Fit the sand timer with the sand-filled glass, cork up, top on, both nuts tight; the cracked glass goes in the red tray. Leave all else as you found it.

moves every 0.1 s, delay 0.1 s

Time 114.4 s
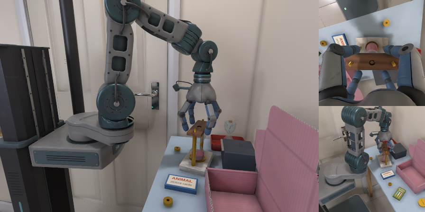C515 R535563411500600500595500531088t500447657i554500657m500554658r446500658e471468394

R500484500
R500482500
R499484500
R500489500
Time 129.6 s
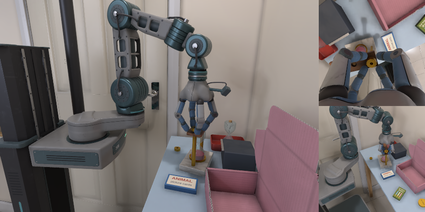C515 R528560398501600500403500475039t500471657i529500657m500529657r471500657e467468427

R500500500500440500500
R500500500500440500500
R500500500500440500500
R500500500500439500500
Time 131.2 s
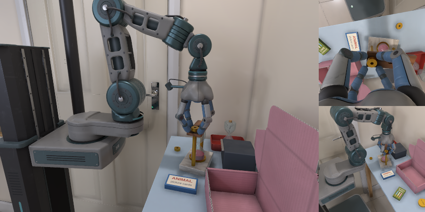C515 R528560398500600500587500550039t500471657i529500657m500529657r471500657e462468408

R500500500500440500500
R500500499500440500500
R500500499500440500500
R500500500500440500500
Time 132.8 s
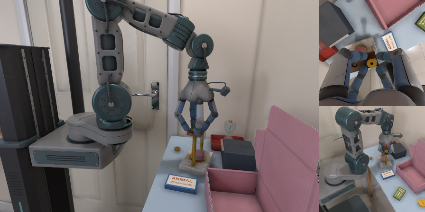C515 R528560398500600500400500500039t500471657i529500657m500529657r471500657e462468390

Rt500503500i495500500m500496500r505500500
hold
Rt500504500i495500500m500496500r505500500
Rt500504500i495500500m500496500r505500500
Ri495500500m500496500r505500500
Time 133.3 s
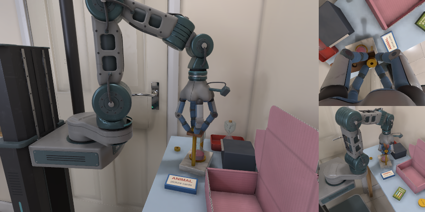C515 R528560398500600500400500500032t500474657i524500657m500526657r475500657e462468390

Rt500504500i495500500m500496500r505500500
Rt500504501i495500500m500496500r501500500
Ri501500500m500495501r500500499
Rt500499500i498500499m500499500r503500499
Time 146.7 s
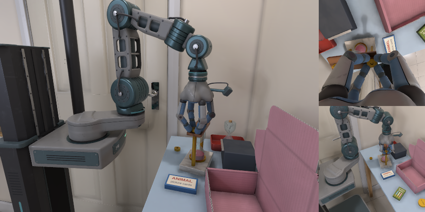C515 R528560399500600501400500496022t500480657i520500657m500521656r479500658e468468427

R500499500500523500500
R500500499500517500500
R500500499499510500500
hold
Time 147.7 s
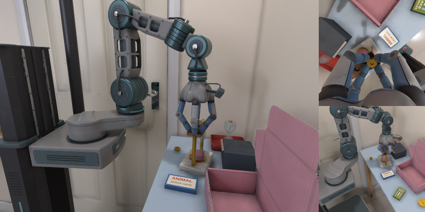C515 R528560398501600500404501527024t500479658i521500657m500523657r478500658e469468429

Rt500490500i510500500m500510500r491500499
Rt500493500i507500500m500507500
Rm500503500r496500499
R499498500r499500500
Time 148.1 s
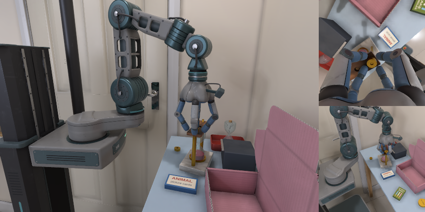C515 R528560398500600500404501527042t500470658i530500657m500531657r469500658e469468429

R499493500m500499501r501500500
R500487501500497500500
R499481503500484500500
R498478505500469501500
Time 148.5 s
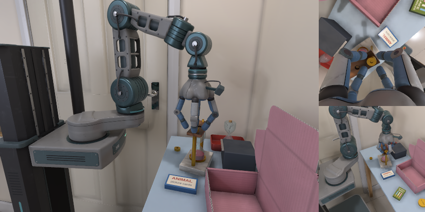C515 R528556399501600500403501523042t500469658i530500657m500531658r469500658e466468430

R495480511500457501500
R493485518501451500500e481503499
R490491525501448500500
R488495528500448500500
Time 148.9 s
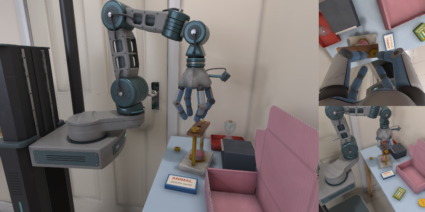C515 R526549403500600500405500470042t500469658i530500657m500530658r469500657e461468430

R487500533500448501500
R485503536500449501500
R485506536500449500500
R486508535501449500500
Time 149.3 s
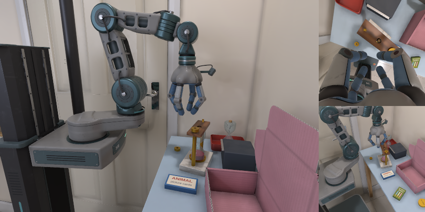C515 R521549417500600500452500413042t500469658i530500657m500530658r469500657e451470430

R488511532501448501500
R491514528500448501500
R493517523500449500500
R495520520501449500500
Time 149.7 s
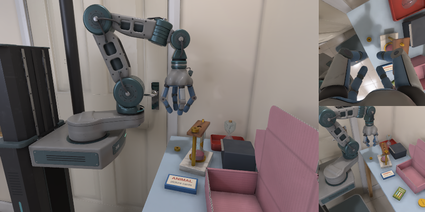C515 R516554431500600499534499406042t500469658i530500657m500530658r469500657e446472426

R499524514501449500500
R502525509500451500500e518495484
R502522504500461500500
R502518501501471500500e518496484
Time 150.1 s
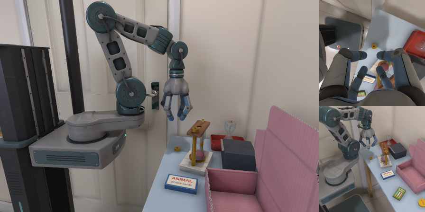C515 R515563437500600499584500445042t500469658i530500657m500530658r469500657e450471421

R503517500501476500500e522496475
R503517499500477500500e525496474
R504524499500472500500e532495480
R504535501501466500500e540495490
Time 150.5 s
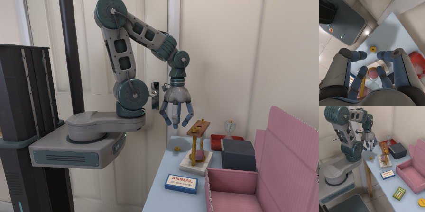C515 R516572437500600499599500487042t500469658i530500657m500530658r469500657e463468411

R504539500501470500500e540498500
R502535500501481500500e534501506
R500526500501492499500e524502507
R500518500e516502505
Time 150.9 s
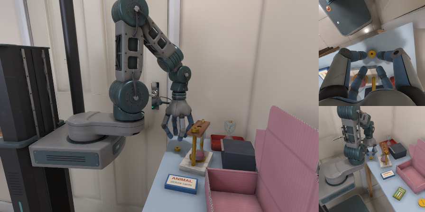C515 R518587437499600500597501523042t500469658i530500657m500530658r469500657e478468413

R500510500e508502503
R500503500500500500500
R500500500
hold
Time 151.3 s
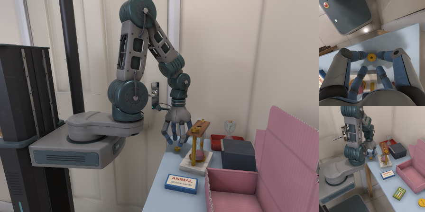C515 R518591437500600500597500524042t500469658i530500657m500530658r469500657e480469413

hold
R500504499
R500509499
R500514499e513504503
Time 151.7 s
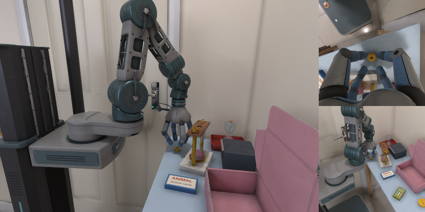C515 R518592437500600500597500524042t500469658i530500657m500530658r469500657e481469414

R500516500e515506503
R499514499e512505503
R500510500e508504503
R500505500
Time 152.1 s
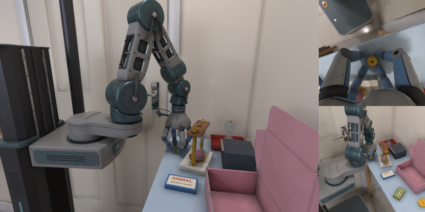C515 R518598437500600500597500524042t500469658i530500657m500530658r469500657e487471416

hold
hold
hold
Rt500505500i496500500m500494500r505500500
hold
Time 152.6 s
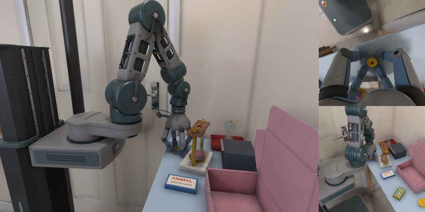C515 R518599437500600500597500524042t500469658i530500657m500530658r469500657e487471416

Rt500505500i496500500m500494500r505500500
Rt500505500i496500500m500494500r505500500
Rt500505500i496500500m500494500r505500500
Rt500505500i496500500m500494499r505500500
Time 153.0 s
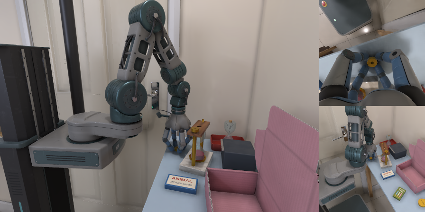C515 R518599437500600500597500524027t500477658i525500657m500523658r476500658e487471416

Rt500505500i496500500m500494499r505500500
Rt500500499i496500500m500499499r505500500
Rt500502499i499500500m500497499r502500499
Rt500506497i494500497m500491496r507500496
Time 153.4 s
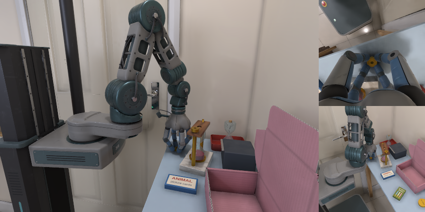C515 R518599437500600500597500524024t500478658i522500658m500521658r480500658e487471416

Rt500510496i488500494m500485493r512500494
Rt500512495i485500492m500482491r515500492
R500498500t500511495i486500493
R500494500r514500493
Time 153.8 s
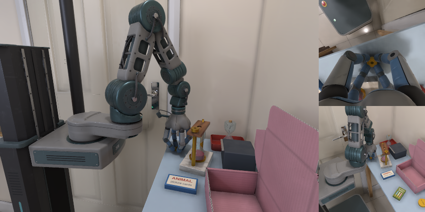C515 R518598437500600500597500524020t500480657i521500657m500520658r481500657e487471416

R500491500
R500490500
R500492500e494499491
hold
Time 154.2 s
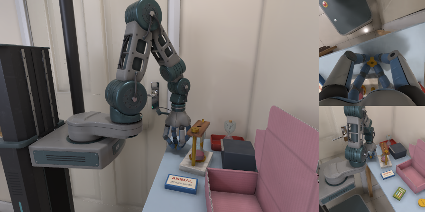C515 R518595437500600500597500524020t500480657i521500657m500520658r481500657e484470413

hold
hold
hold
hold
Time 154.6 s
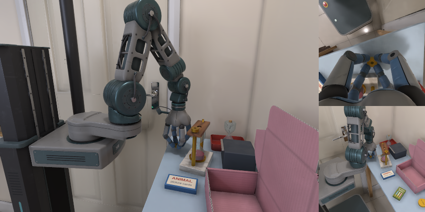C515 R518595437500600500597500524020t500480657i521500657m500520658r481500657e484470412

R500495500500495500500
R500489500500490500500e491499489
R499481499500481500500e486499480
R497475498500472500500e482498476
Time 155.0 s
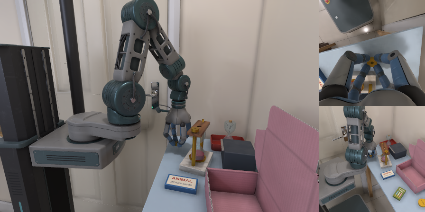C515 R518592437500600500594500533020t500480657i521500657m500520658r481500657e482470411

R496467498500463500500
R496460499500457500500
R496456498500453500500
R496455496500451501500
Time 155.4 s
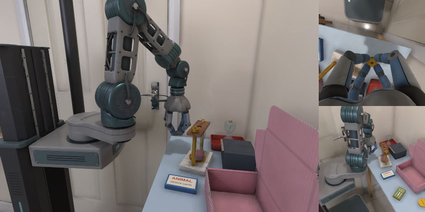C515 R516574436501600500555499584020t500480657i521500657m500520658r481500657e470468398

R502458494499450501500
R509461493499450500500
R516466491499450500500
R522470489500450500500
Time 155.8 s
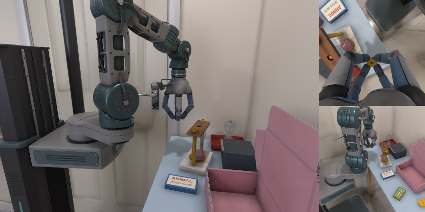C515 R519558433501600500485500599020t500480657i521500657m500520658r481500657e464468392

R529475487500450501500
R533479486499450500500
R534484487499450499500
R531489488500450499500
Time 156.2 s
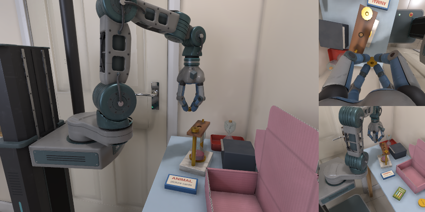C515 R531548427500600500423500564020t500480657i521500657m500520658r481500657e469468394

R526495490500450500500
R520501492499451500500
R513507495500454499500
R507511497500459499500
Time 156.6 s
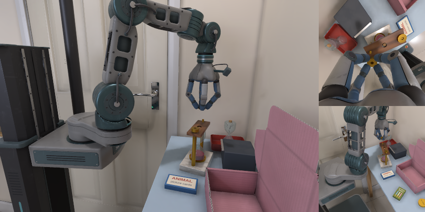C515 R540548424499600500400499507020t500480657i521500657m500520658r481500657e475469395

R503512499500474499500
R501512500
hold
hold
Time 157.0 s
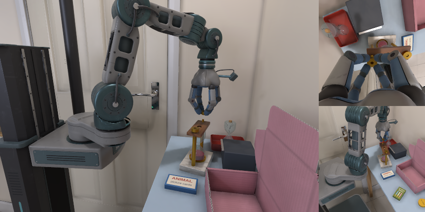C515 R541553423500600500403500476020t500480657i521500657m500520658r481500657e477470395

R500500500
hold
hold
R499504500
R499508501
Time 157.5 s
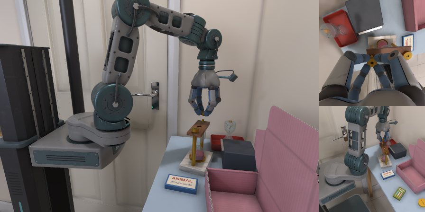C515 R541553423500600500403500476020t500480657i521500657m500520658r481500657e477470395

R500509500
R500507500
R500506500
R500506500
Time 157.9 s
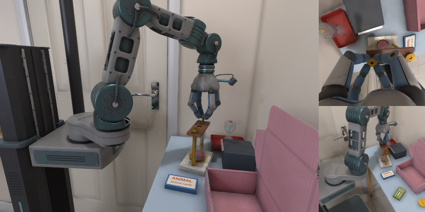C515 R541557423500600500403500476020t500480657i521500657m500520658r481500657e478470396

R500506500
R500506500
hold
hold
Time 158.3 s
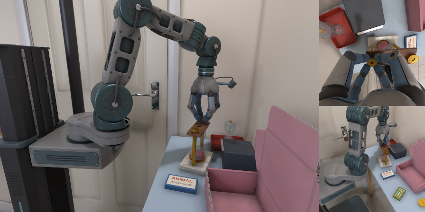C515 R541559424500600500403500476020t500480657i521500657m500520658r481500657e479471396

hold
R500500499500513500500
R500500499500528500500
R500500499500544500500
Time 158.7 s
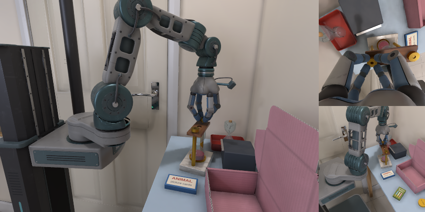C515 R541559424500600500400500495020t500480657i521500657m500520658r481500657e479470396

R500500499500555500500
R500500499500559500500e500501499
R500500499500560500500
R500500499500561500500
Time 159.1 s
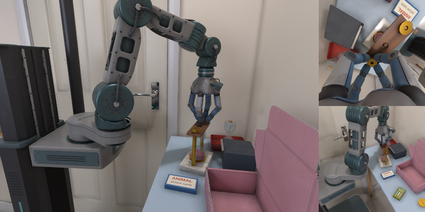C515 R541559424500600500428500570020t500480657i521500657m500520658r481500657e478470396

R500500500500561500500
R499500500500560500500
R499500500500560501500
R499500500500560501500
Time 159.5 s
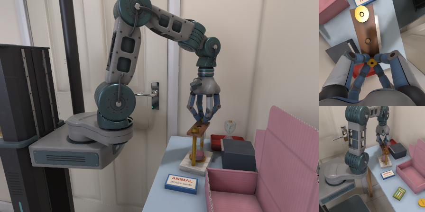C515 R541559424500600500508500600020t500480657i521500657m500520658r481500657e478470397

R499500500500560500500
R499500500500560500500
R499500500500560500500
R499500500500560500500
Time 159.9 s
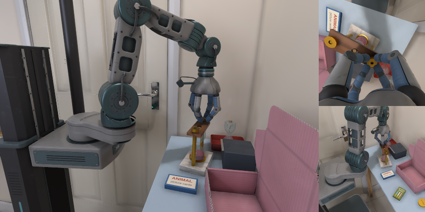C515 R541559423500600500582500557020t500480657i521500657m500520658r481500657e478469399

R500500500501560500500e500499501
R500500500501560500500
R500500501501560500500
R500500501500561500500
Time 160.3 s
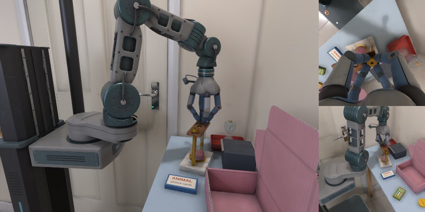C515 R541559423500600500597500474020t500480657i521500657m500520658r481500657e477469400

R500500501500560500500
R500500501500560500500
R500500501500560500500
R501500501500560500500e499500503
